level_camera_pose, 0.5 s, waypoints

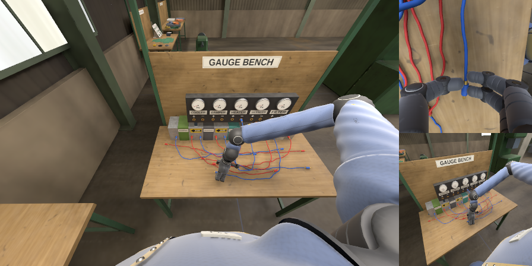R 131 845 409, -13 99 4, -23 1 -97, 5, tips 0 -15 158, 15 11 159, -15 14 160. Base. Camera 882, 0 73 68, 100 0 0
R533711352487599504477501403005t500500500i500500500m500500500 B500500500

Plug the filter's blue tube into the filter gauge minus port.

R540696352487599505468501405000t500505498i500498499m500496498
